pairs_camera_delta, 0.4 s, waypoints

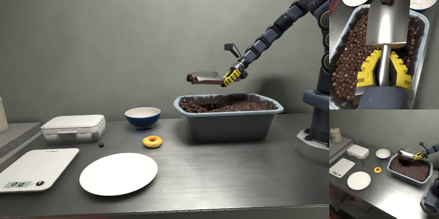R 234 -104 851, -69 71 -15, -27 -5 96, 0. Camera 330, -4 -96 -28

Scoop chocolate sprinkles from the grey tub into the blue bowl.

position x=-2 y=+1 z=-7 rotation rx=-5.6 ry=+0.0 rz=+9.3
